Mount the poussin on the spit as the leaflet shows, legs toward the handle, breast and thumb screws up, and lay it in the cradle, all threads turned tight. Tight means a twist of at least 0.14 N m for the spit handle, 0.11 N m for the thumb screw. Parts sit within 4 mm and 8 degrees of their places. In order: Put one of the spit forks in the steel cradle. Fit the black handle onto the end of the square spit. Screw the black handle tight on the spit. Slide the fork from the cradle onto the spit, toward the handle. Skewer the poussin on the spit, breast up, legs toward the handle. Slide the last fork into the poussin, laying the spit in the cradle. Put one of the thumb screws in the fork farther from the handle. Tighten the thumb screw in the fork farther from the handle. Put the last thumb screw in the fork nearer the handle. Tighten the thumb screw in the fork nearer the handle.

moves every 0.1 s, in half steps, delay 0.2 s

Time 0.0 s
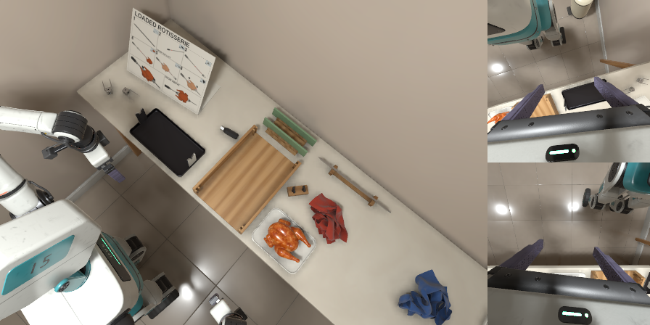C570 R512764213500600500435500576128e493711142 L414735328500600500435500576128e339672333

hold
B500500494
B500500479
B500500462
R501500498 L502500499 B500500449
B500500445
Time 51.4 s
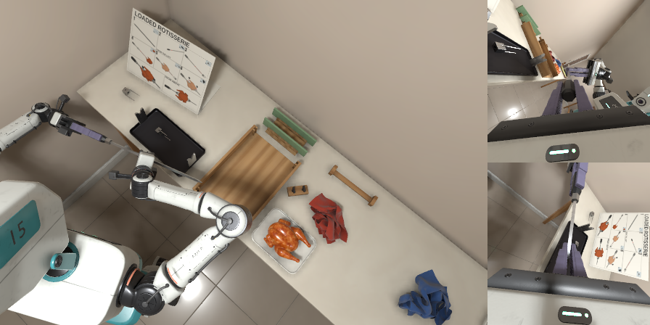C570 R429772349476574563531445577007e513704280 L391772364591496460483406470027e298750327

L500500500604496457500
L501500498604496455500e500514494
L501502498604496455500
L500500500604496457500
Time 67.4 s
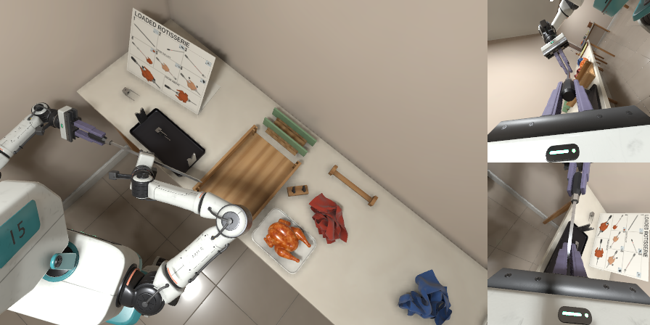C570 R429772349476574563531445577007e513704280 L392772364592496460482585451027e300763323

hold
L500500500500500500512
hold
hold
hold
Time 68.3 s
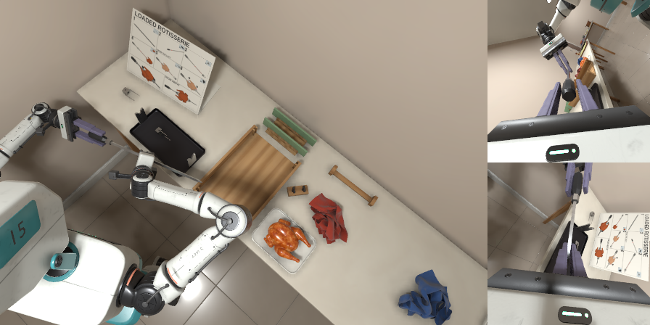C570 R429772349476574563531445577007e513704280 L392772364591496460483586452039e300763323

L501500498453502520500
L500500500429504531500
L499498502409504540500
L500500500400504544500e496476507
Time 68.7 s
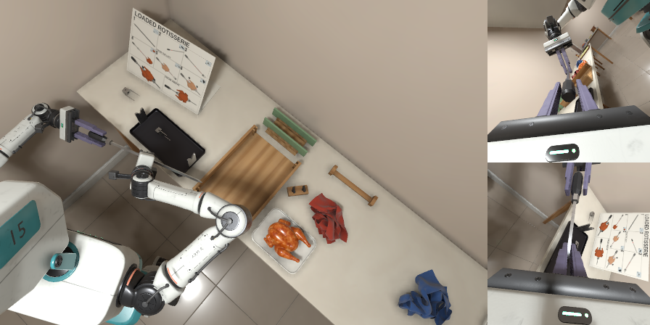C570 R429772349476574563531445577007e513704280 L392772364591496460473569433039e299762323

L500500500398504543500
L500500500400502544500
L500500500400504544500
L498500499400504542500
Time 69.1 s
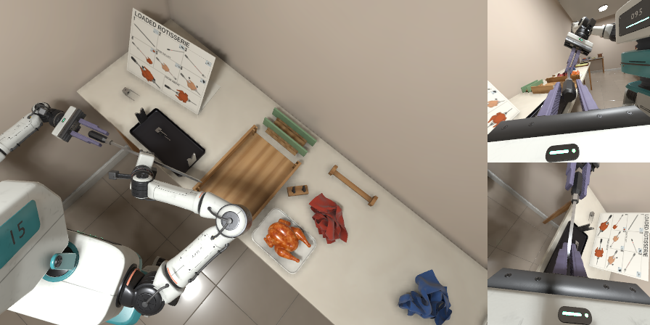C570 R429772349476574563531445577007e513704280 L392772364591496460460493409039e299757325

L500500500400504542500e500478508
L500500500398504543500
L500498500398504543500
L500500500400504544500
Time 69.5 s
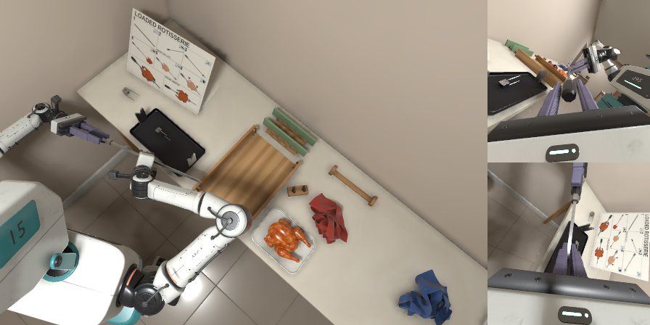C570 R429772349476574563531445577007e513704280 L392772364591496460472422444039e298754326

L500500500400504544500
L500500500400504544500e500478506
L500500500400504542500
L500500500400504542500
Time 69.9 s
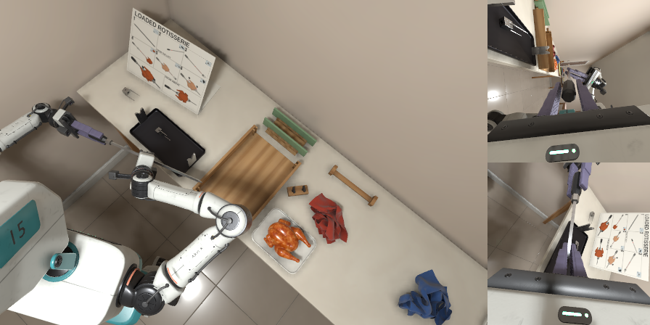C570 R429772349476574563531445577007e513704280 L392772364592496460503402517039e298750327

L500500500400504544500
L501500498400504544500e502478507
L500500500398504543500
L500500500398504543500
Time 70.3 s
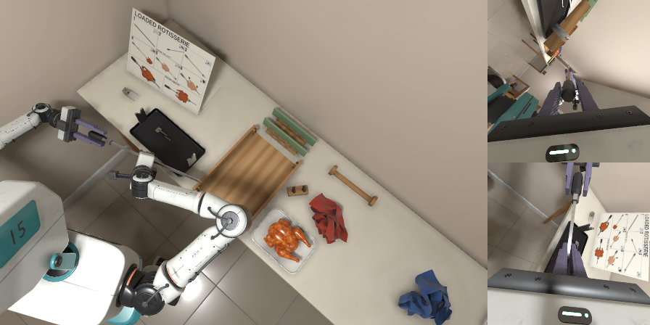C570 R429772349476574563531445577007e513704280 L392772364592496460532447578039e299746329

L500500500400504544500
L500498500400506542500e509476507
L501500498400506542500
L500500500400504544500
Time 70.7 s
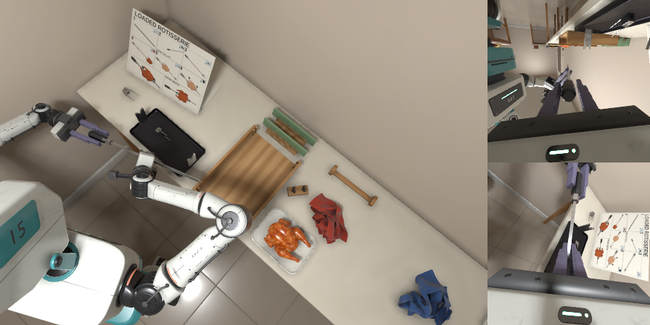C570 R429772349476574563531445577007e513704280 L392772364592496461539528588039e299742330

L500500500402504543500
L500500500419504535500
L500500500438502526461
L500500500467502513500
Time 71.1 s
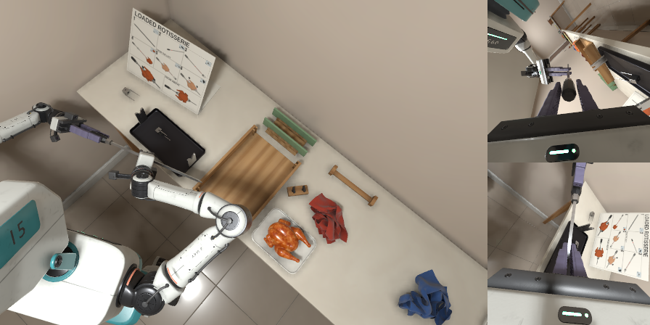C570 R429772349476574563531445577007e513704280 L392772364592497460521588542039e301738331

hold
L500500500500500500500
hold
hold
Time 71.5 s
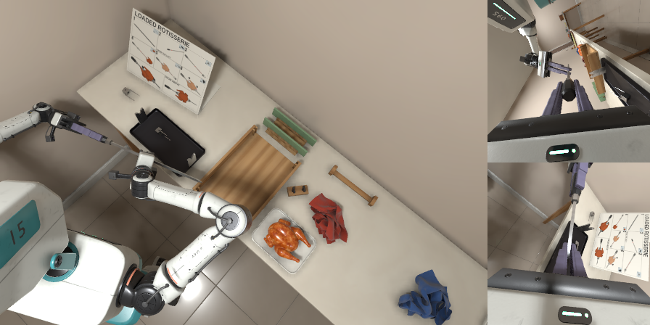C570 R429772349476574563531445577007e513704280 L392772364592496460514597522027e302737332

L500500500504500499500
L500500500524498490500e498500499
L501500498547498480500
L500500500573496469500
L500500500591496460500
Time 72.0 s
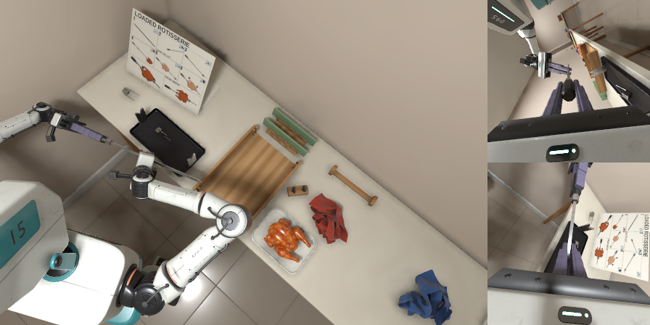C570 R429772349476574563531445577007e513704280 L392772364592496460517594529027e302737332

L500500500598496457500e492514491
L500500500601494458500
L501500498602496457500
L500502500602496457500e497516495
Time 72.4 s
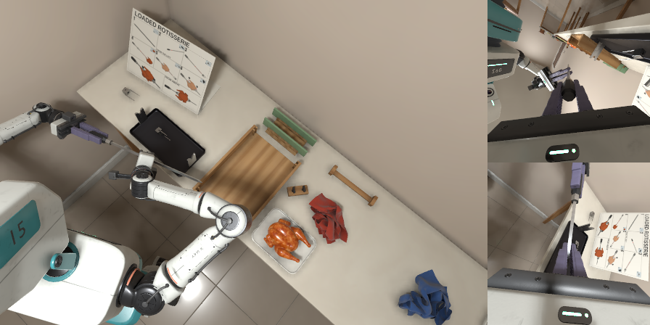C570 R429772349476574563531445577007e513704280 L392772364592496460536551578027e301740331

L500500500600496456500
L500500500600496458500
L501500498601494458500
L501500498602496457500
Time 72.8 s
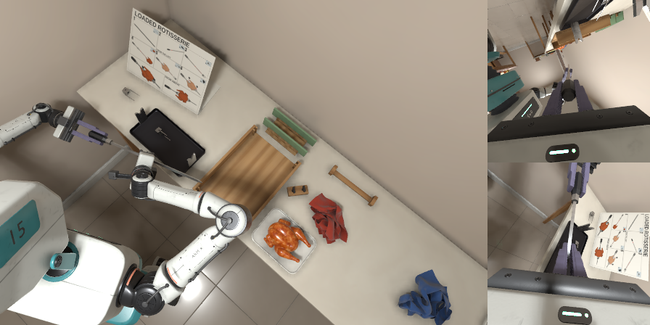C570 R429772349476574563531445577007e512704280 L392772364592496460537469588027e300744329

L500502500602496457500e501512498
L500502500600496458500
L500500500600496458500
L500500500602496457500
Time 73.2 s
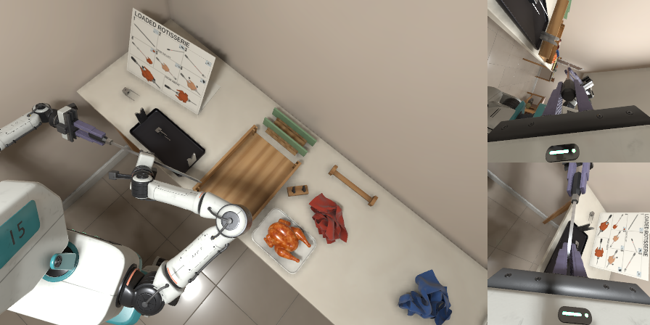C570 R429772349476574563531445577007e513704280 L392772364592496460513409539027e299748328

L500500500602496457500
L500500500601496458500
L501500498601494458500e495510494
L501502498600496456500
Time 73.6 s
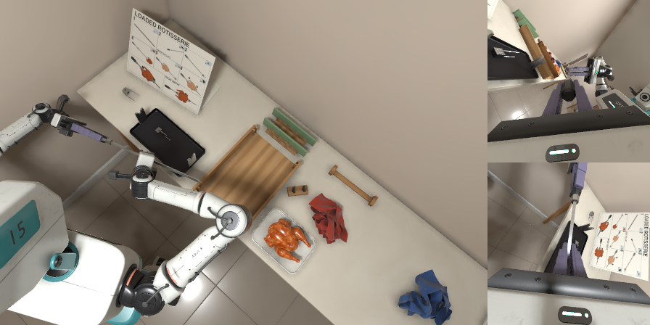C570 R429772349476574563531445577007e513704280 L392772364591496460480409464027e299753327

L500500500601496458500
L500500500601496458500
L502500501601496458500
L502502501602496457500e505514497
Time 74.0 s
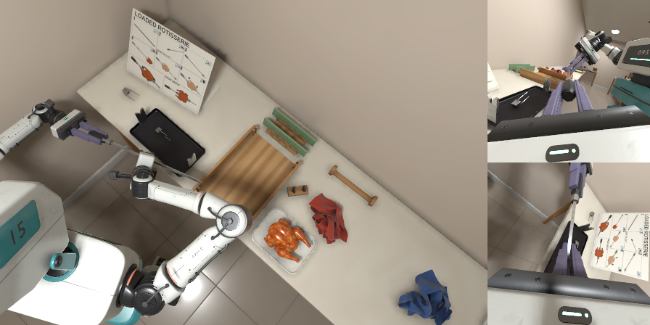C570 R429772349476574563531445577007e513704280 L392772364591496460461469413027e298756325

L500502500602496457500
L500500500597494459500
L501500498580496467500
L502500501561498476500
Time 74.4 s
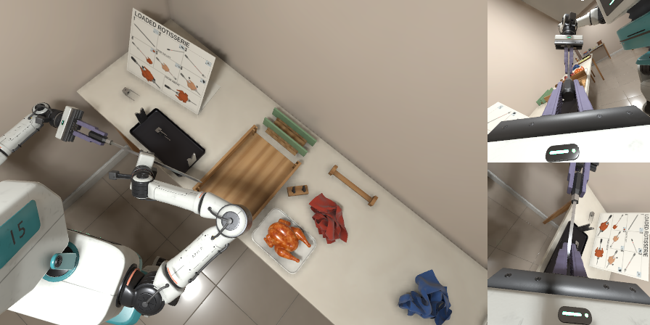C570 R429772349476574563531445577007e513704280 L392772364591496460467551420027e299760324

L500500500535498487500
hold
hold
hold
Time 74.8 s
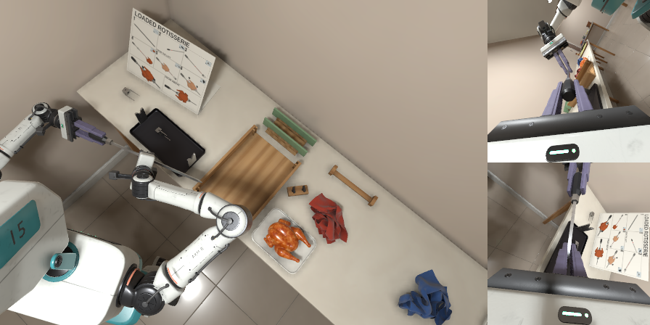C570 R429772349476574563531445577007e513704280 L392772364591496460483586452027e300763323

L502500501500500500512
hold
L500500500
hold
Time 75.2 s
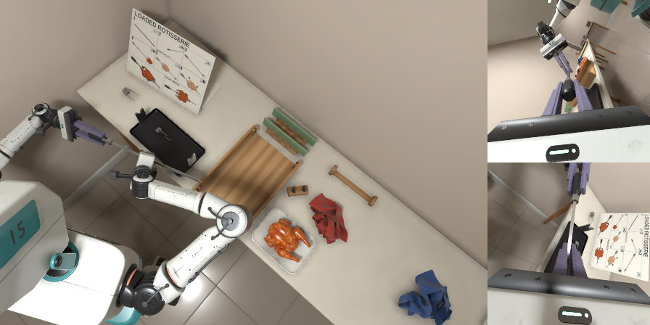C570 R429772349476574563531445577007e513704280 L392772364591496460483586452027e300763323

hold
hold
L500500500497500503500
L500500500476500512500
L500500500450502521500e494484505
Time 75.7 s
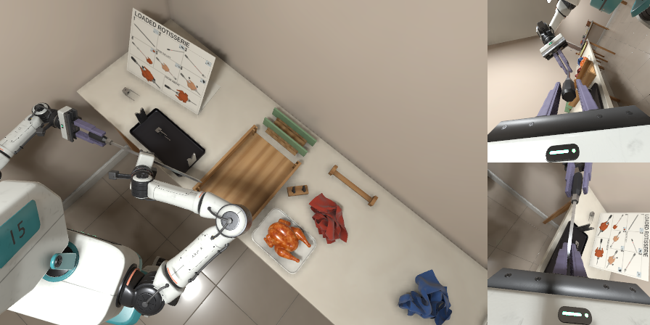C570 R429772349476574563531445577007e513704280 L392772364592496460483586452039e300763323

L500500500424504532500
L500500500407504540500
L500500500400504544500
L500500500396504545500
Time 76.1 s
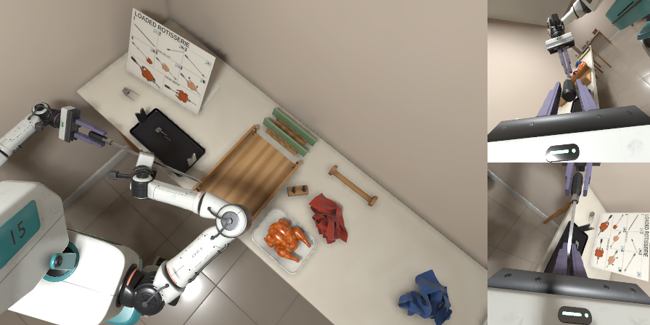C570 R429772349476574563531445577007e513704280 L392772364591496460470561426039e299760324

L500500500396504545500e496478505
L500500500397504545500
L500498500397504545500
L500500500396504545500
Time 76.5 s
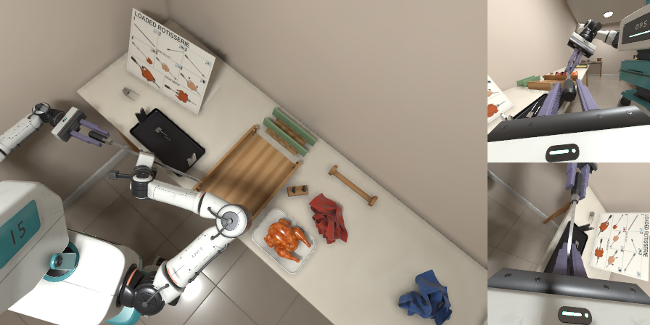C570 R429772349476574563531445577007e513704280 L392772364591496460460480411039e299757325

L500500500396504543500e498478506
L498500499398504543500
L498498499397504545500
L501500498396504545500
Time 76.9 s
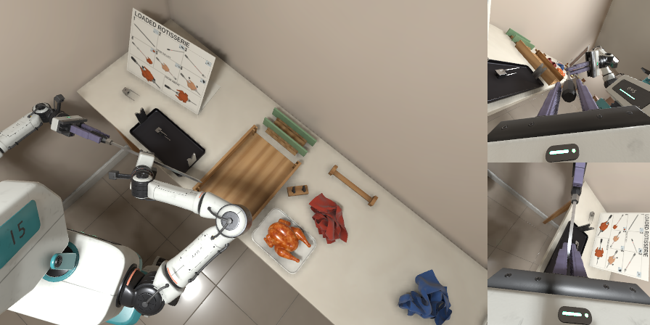C570 R429772349476574563531445577007e513704280 L392772364591496460477413457039e299752327

L500500500396504545500
L500500500397504545500e504478509
L500500500397504545500
L502500501400504542500
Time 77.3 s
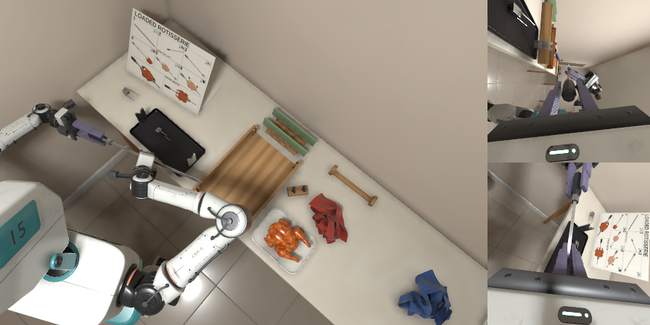C570 R429772349476574563531445577007e513704280 L392772364592496460510406534039e298749328

L500500500417504536500
L500500500438504528461
L500500500466502515500
hold
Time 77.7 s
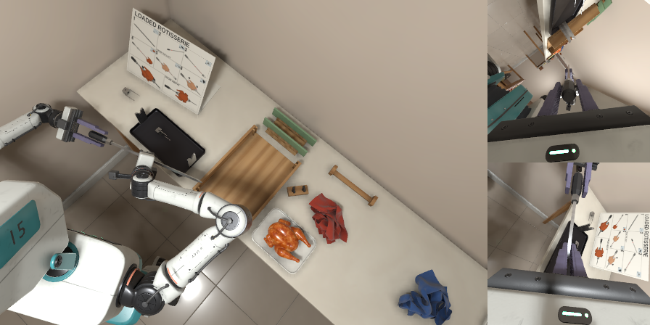C570 R429772349476574563531445577007e513704280 L392772364592496460535459584039e299745329

L501500498498500499500
hold
L500498500
L500498500505500497500
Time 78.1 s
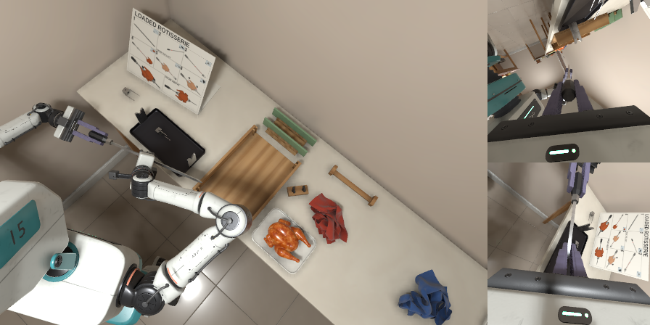C570 R429772349476574562531445577007e513704280 L392772364592496460538475589027e299744329

L500500500524498490500e498496499
L500500500545498480500
L500500500569496470500
L500500500586496462500
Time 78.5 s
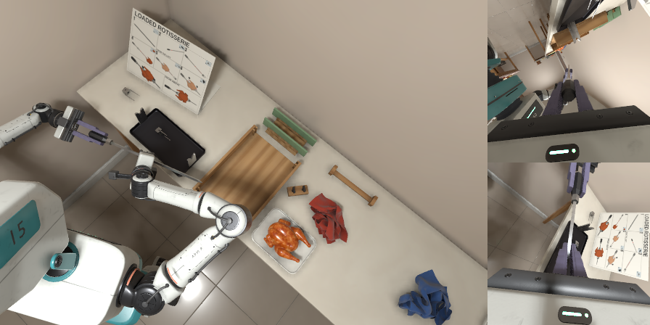C570 R429772349476574563531445577007e513704280 L392772364592496460537467587027e299744329

L500500500593496460500
L500500500593496460500
L501500498593496460500e497510495
L501500498595496459500
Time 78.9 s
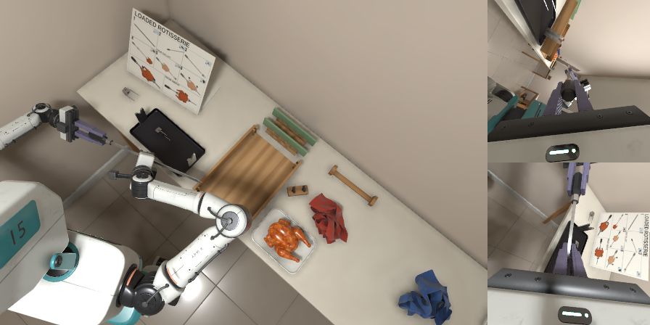C570 R429772349476574563531445577007e513704280 L392772364592496460519416551027e298748328

L501500498595496459500
L500500500595498461500
L500500500595498461500
L501502498595496461500e499510496
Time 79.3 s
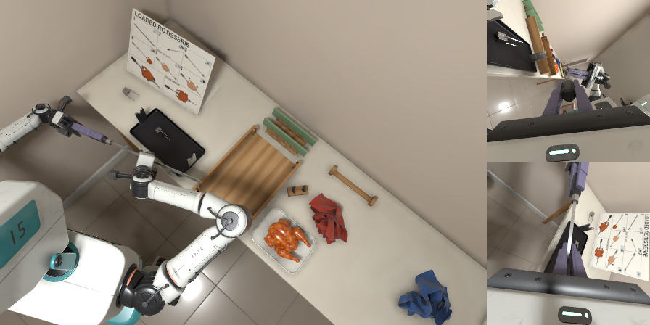C570 R429772349476574563531445577007e513704280 L392772364592496461488402482027e298751327

L501502498595496459500
L500500500594496463500
L500500500578498468500
L500502500559498477500
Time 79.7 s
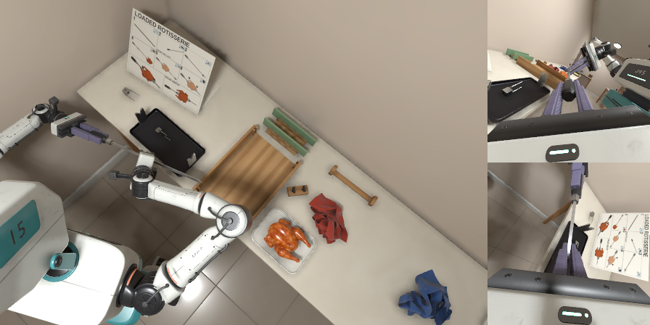C570 R429772349476574563531445577007e513704280 L392772364592495460464446424027e298755326

L500502500532498489500
hold
L500500500504500501500
hold
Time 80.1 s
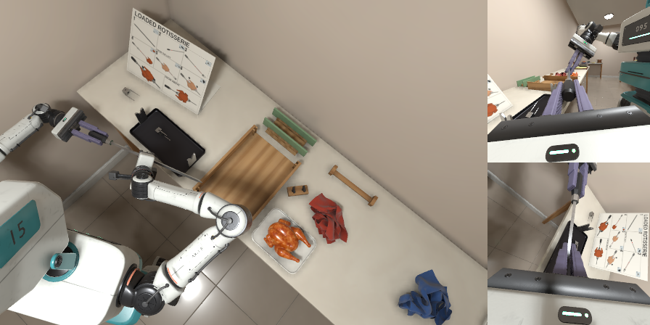C570 R429772349476574563531444577008e513704280 L392772364592495460460490409027e299757325

L500500500504500501516
hold
hold
hold
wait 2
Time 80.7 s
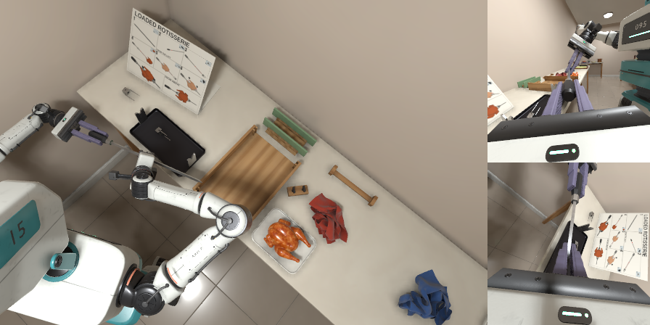C570 R429772349476574563531444577008e513704280 L392772364592495460460491409037e299757325

hold
hold
L501504498504502514500
L501508498511502528500
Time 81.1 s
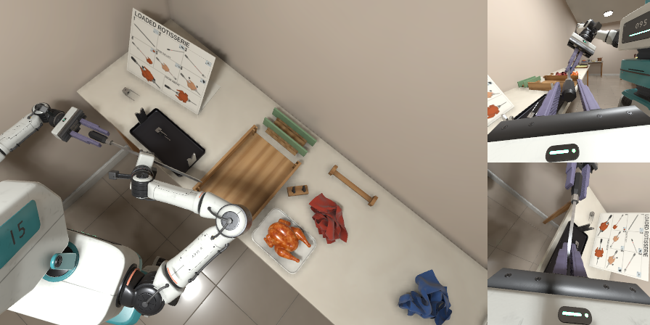C570 R429772349476574563531445577007e513704280 L392772364592496460460492409043e299757325

L501510496516504538500
L501512498518506545503
L498512499519504549500
L496514499519504549500e497442510
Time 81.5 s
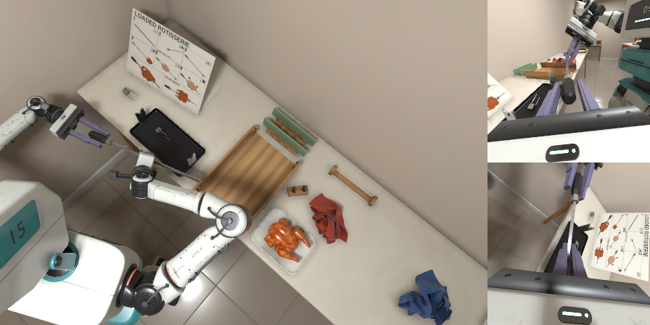C570 R429772349476574563531445577007e513704280 L392774363589520458459491409043e297751326

L496510499517504542500
L498506501513504533460
L498504501508502517460
L498502499501500504460
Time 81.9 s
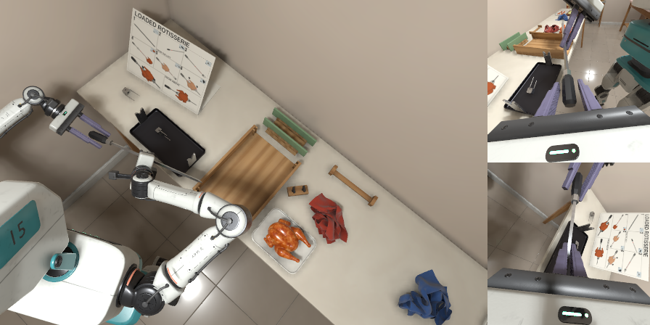C570 R429772349476574563531445577007e513704280 L392776363575554461460490409046e297740328

hold
L500500500500500500460
hold
hold
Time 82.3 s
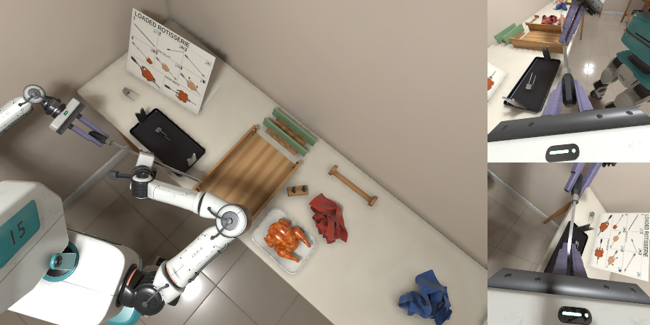C570 R428772349476574563531445577007e513704280 L391777363572558462460489409027e298738329

hold
R500500500500500500522
hold
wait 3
R501500498
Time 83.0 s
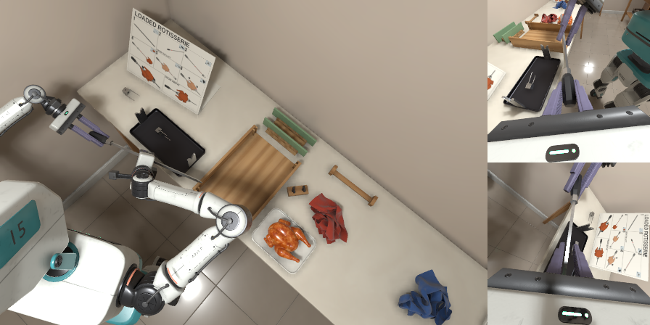C570 R429772349476574563531445577029e513704280 L391778363571559462460489409027e298738329

hold
hold
R503486488
R509472476499502502500
R515466475493516510500 L501496498
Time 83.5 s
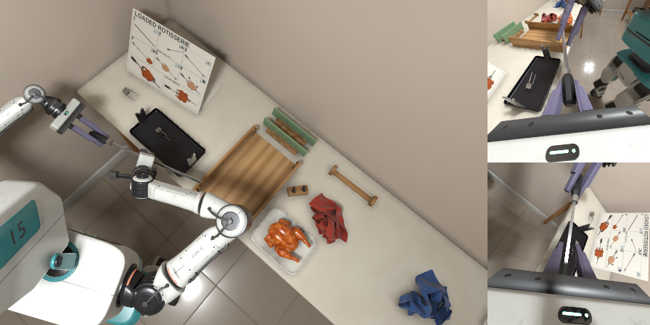C570 R429772349476574563531445577029e513704280 L391777363571559462460489409027e298738329

R518470482486532521504
R514494508478552533500e497498503
R509520534471566542506e486510527
R506534543468572545500e481520538
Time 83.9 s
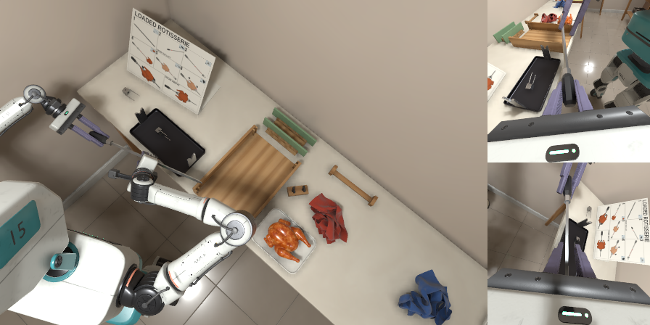C570 R432765344478576561550455574029e515702275 L392777363571559462460489409027e298738329

R504532543468572547507e482524534
R504530543470572547500e485526529
R503530547470574546500
R505534549470576546500
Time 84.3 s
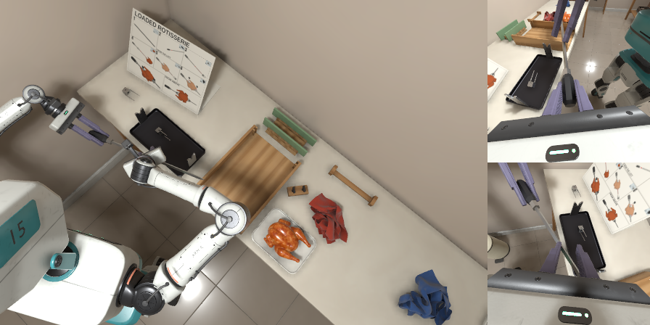C570 R433772353481583552592496540038e512705281 L391777364572560465464490407027e297737329

R503534547473576544504
R504530545473576542500
R502528542472578538500e476518526
R504530543472580533500e468514530
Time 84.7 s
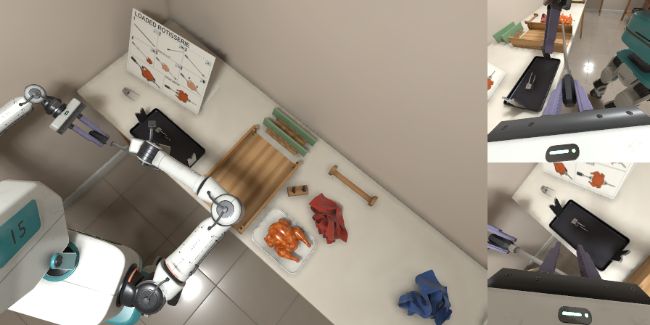C570 R434779363479588544593532481042e508712288 L392777363571559462460489409027e298738329

R506532543470582531500e463518533
R506532543471582529500e460514532
R507532541470582525500e455520533
R504528543470582525500e451522534
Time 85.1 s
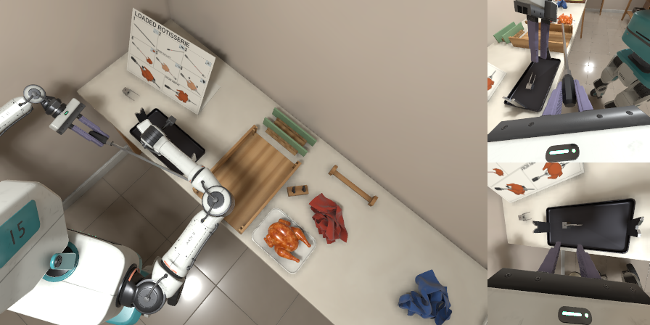C570 R435786373481592535552540425042e502717295 L391777363571559462460489409027e298737329

R502530542470584525500
R504530543470584525500
R502530542472582525500
R501536540475572522500
